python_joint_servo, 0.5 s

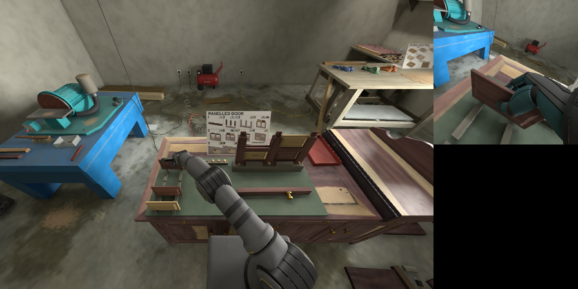R joints -42 70 -10 56 18 13 34, 575 421 90, -6 44 -89, 100 4 -5, 11, tips 14 29 104, 19 53 104, 4 52 102. Torso joints 581. Base. Head 0 45. Camera 21 160 806, 71 0 -71, 0 -100 0
arm.servo_j([-0.737, 1.227, -0.170, 0.970, 0.309, 0.226, 0.592])
arm.gripper.move(0.011)
arm.move_thumb(0.014, 0.029, 0.104)
arm.move_index(0.019, 0.053, 0.104)
arm.move_middle(0.004, 0.052, 0.102)
torso.move(0.581)
base.move(0.000, 0.000, 0.000)
head.move(0.001, 0.786)

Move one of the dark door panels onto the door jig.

arm.servo_j([-0.703, 1.276, -0.123, 0.928, 0.307, 0.220, 0.554])
arm.gripper.move(0.000)
arm.move_thumb(0.014, 0.043, 0.099)
arm.move_index(0.018, 0.046, 0.102)
arm.move_middle(0.004, 0.045, 0.099)
